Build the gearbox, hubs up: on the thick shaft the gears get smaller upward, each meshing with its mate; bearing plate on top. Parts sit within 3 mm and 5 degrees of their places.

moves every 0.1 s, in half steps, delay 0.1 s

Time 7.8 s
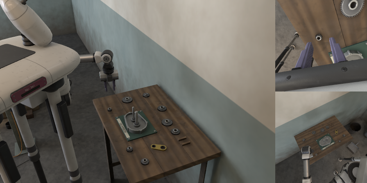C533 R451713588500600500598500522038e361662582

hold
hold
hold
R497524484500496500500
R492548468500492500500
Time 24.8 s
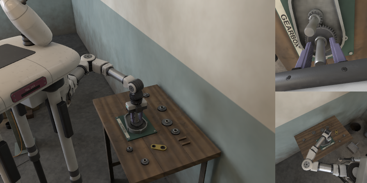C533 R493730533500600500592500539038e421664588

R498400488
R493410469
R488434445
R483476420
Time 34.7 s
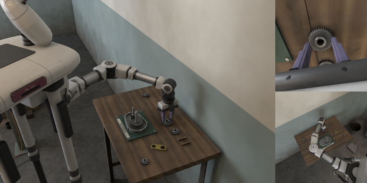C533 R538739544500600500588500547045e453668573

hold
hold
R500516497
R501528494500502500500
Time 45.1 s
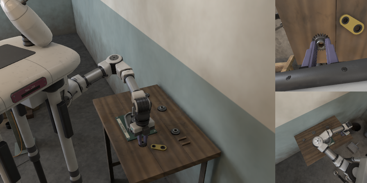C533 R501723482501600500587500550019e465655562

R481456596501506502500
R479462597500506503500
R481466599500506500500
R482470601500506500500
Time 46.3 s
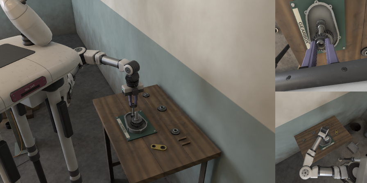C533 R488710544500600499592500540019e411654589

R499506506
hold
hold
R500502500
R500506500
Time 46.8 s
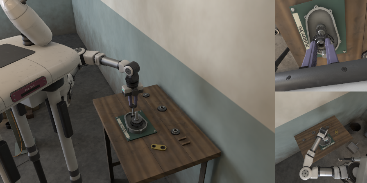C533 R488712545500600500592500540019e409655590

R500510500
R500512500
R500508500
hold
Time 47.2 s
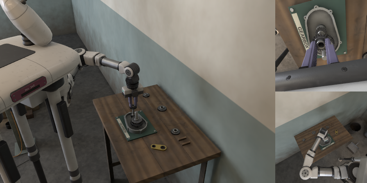C533 R488714545500600500592500540019e409656590

hold
R500518500
R500534500
R500542500
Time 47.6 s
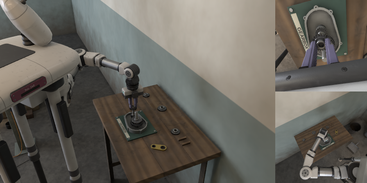C533 R488717545500600500592500540019e410657590

R500538500
R500532500
R500524500
R500514500
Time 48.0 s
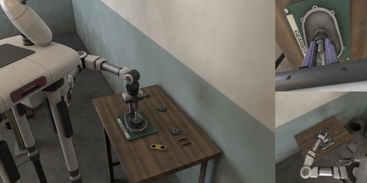C533 R488725545500600500592500540019e410661590

hold
hold
R500500500
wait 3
R500500500500500500526
hold
hold
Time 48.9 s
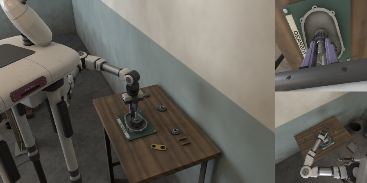C533 R488725545500600500592500540019e410661590

hold
hold
hold
R500490500
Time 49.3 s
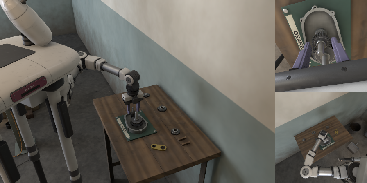C533 R488725545500600500592500540045e410661590

R503462500
R508434504
R519418513
R537424529
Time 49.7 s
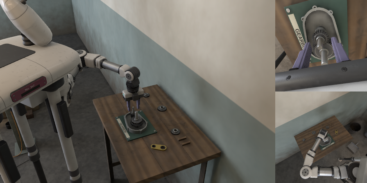C533 R489718545500600500592500540045e410657590

R561454546
R576488557500502500500
R580520559500504500500
R577542558
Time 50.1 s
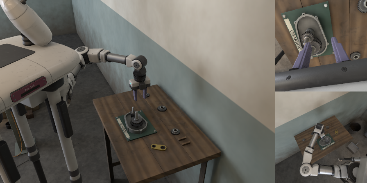C533 R500707554499600500592501539045e417653588

R574556555502504499500
R571564555
R569568552502504499500
R568572551
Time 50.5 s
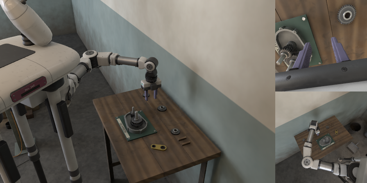C533 R516718566499600500593501537045e428659586

R565576547500502497500
R556572542502502499500
R541560531502502499500
R527544520
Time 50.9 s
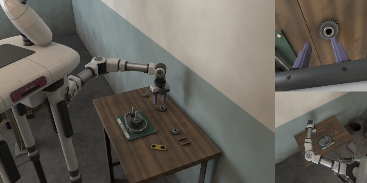C533 R530732576500600499594501535045e440667582

R512522511
R503506503
hold
hold
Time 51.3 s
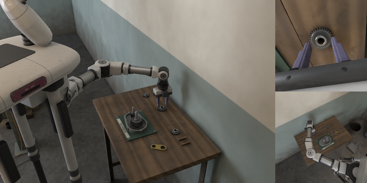C533 R533738579500600500594500535045e443670580

R500518500500502500500
R500534500
R500528500
R502510499
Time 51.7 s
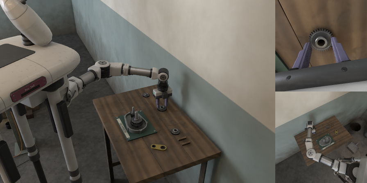C533 R533742579500600500594500534045e443672580

hold
hold
R500500500500500500460
R500500500500500500460
R500500500500500500460
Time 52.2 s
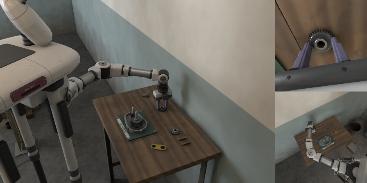C533 R533743579500600500594500534045e443673580

hold
R500500500500500500469
hold
R499494498
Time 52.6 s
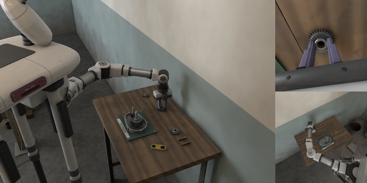C533 R533743579500600500594500534026e443673580

R491468492
R483438483
R468420464
R452420449
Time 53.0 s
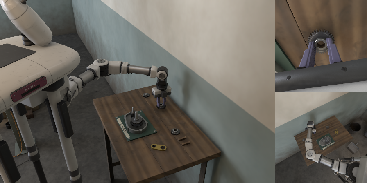C533 R531734576500600500594500534026e441669581

R442426436500498500500e454468520
R437434430498496501500e454470517
R435442427498496501500
R432448424498496501500
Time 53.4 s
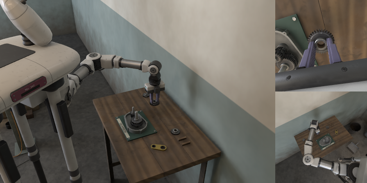C533 R518719562501600500594499535026e431661585

R429454421498496501500
R428462419498496501500
R428472416498496501500
R431484420498496501500
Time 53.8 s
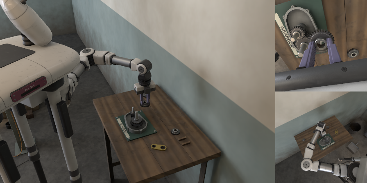C533 R503710545501600500593499538026e423655587

R445502439
R463518458500498500500
R482518478
hold
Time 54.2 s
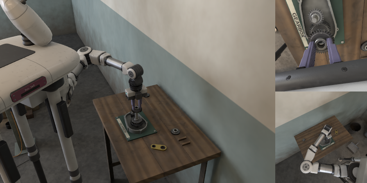C533 R493711534501600500592499540026e420653588

R500500500498500501500
hold
R500500500
R500504500
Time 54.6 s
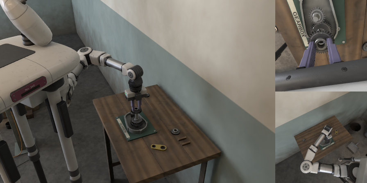C533 R493712534500600500592500540026e420653588

R502508499
R502510499
R500510500
R500506500
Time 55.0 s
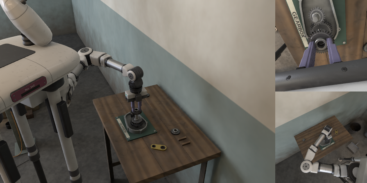C533 R493714534500600500592500540026e420654588

hold
hold
R500516500500502500500
R500534500500504500500
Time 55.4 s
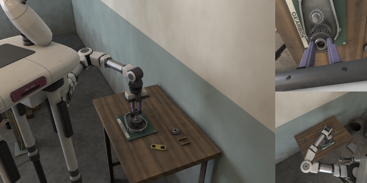C533 R493715534500600500592500540026e420655588

R500542500500504500500
R500538500e504528502
R502530499500502500500e504526502
R502524499e501514502
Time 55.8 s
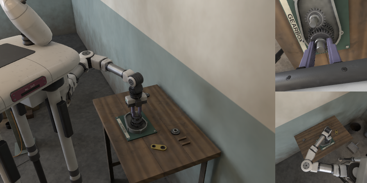C533 R493723534500600500593500537026e421659588

R502514499
hold
hold
R500500500
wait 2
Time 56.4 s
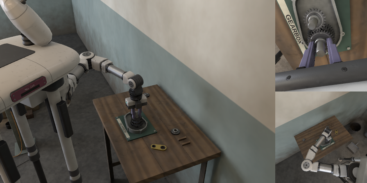C533 R493725534500600500593500537026e421661588

hold
hold
hold
hold
hold
R500500500500500500512
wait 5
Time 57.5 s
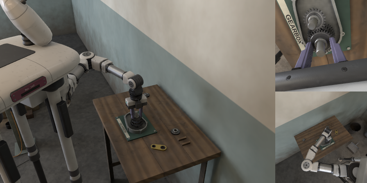C533 R493725534500600500593500537038e421661588

R500492500
R500464500
R501436502
R504424507
R503430523
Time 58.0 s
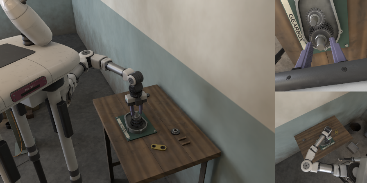C533 R493718534500600500593500537038e421657588

R510460556
R516494588500498500500
R520518606500496500500
R518526610500494500500
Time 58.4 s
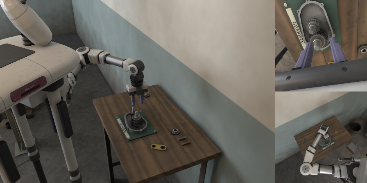C533 R495709545500600500593500537038e416653589

R518532610500494500500
R519534608500494500500
R520538606502494499500
R520538606502494499500
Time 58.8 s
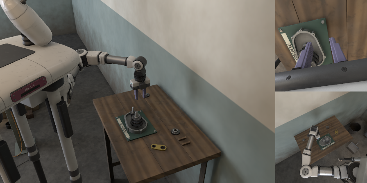C533 R499715568500600499591501541038e411658590

R518540604502494499500
R520542603502494499500
R520544603500492500500
R520544603
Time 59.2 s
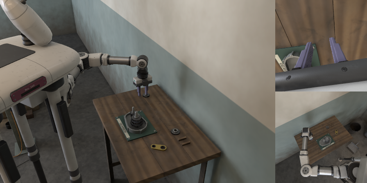C533 R503724591500600499589500545038e412663590

R520546603503494500500
R519546596
R516542575502498499500
R512534552502498499500
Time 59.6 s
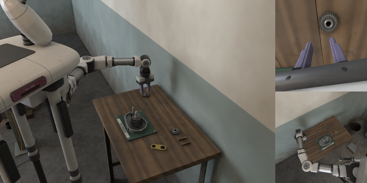C533 R507734613499600499587501549038e420668589

R506518526
R504504507
hold
hold
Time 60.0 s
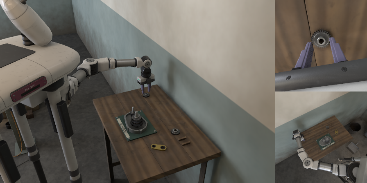C533 R508738620500600500587500550038e424671588

R502518499500502500500
R502532499
R502526499
R500510500
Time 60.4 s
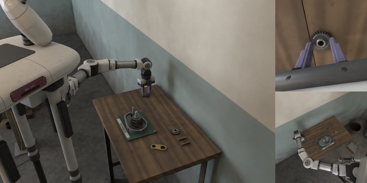C533 R508743619500600500587500549038e424673588

hold
hold
R500500500500500500462
hold
hold
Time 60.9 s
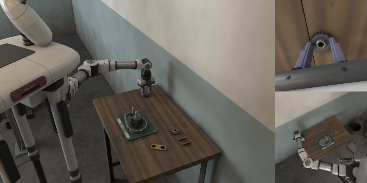C533 R508743619500600500587500549038e424673588

hold
hold
hold
R500494500
R497464490
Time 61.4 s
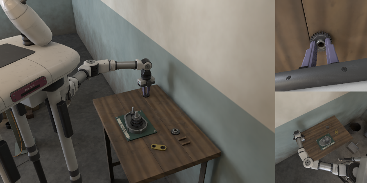C533 R508743619500600500587500549020e424673588

R494432477
R486418452e464464509
R480420428
R476432414500502500500
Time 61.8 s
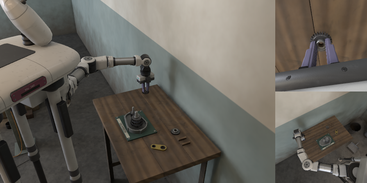C533 R507731614500600500587500549020e420668589

R474442405498504501500
R473452398498506501500
R473458395498506501500
R472466394498506501500
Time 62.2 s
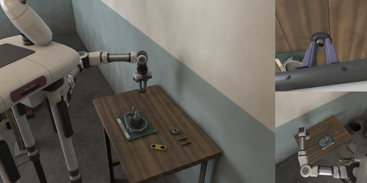C533 R502718594500600501588499547020e411660590

R471470392497506500500
R471476392497506500500
R469478391498506501500
R471486389498506501500
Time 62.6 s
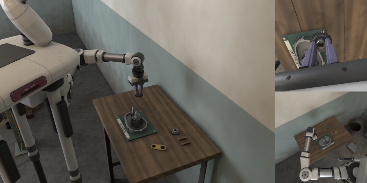C533 R495712572501600500590499543020e406656590

R472492391500504500500
R476506408500504500500
R481514430e516512500
R489512462e508512501
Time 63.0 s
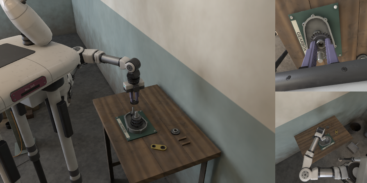C533 R489710550500600501592499540020e408653590

R497504487
hold
hold
R501504502
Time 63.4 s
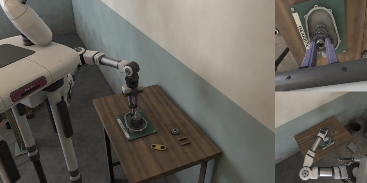C533 R488712545500600500592500539020e409655590

R501508502
R500512500
R500512500
hold
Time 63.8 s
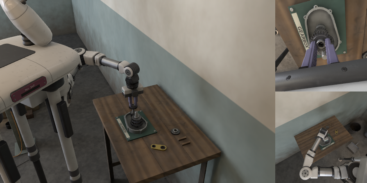C533 R488714545500600500592500539020e409655590

R500502500
hold
hold
R500516500
R500532500
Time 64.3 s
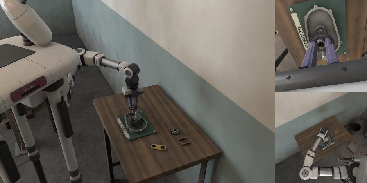C533 R488715545500600500592500539020e409656590

R502534499
R502526499
R500514500
hold
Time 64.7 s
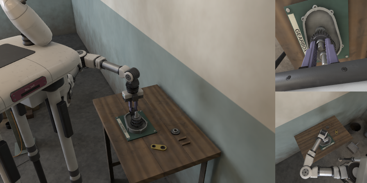C533 R488721545500600500592500539020e410659590

hold
R500500500
hold
hold
hold
R500500500500500500526
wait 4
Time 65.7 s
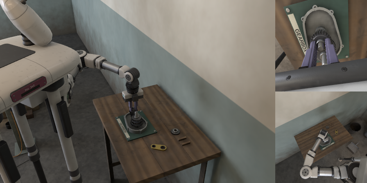C533 R488721545500600500592500539020e410659590

hold
hold
hold
R500490500
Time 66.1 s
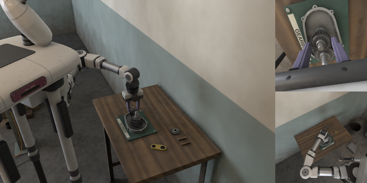C533 R488721545500600500592500539046e410659590

R502462499
R510440497
R534442488
R559462477500498500500
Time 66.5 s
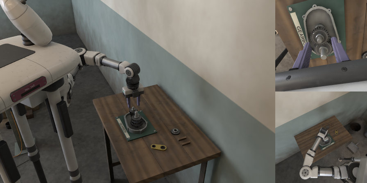C533 R490712544500600500592500539046e410655590

R583494468
R594520464500496500500
R597536464500496500500
R594544464500494500500
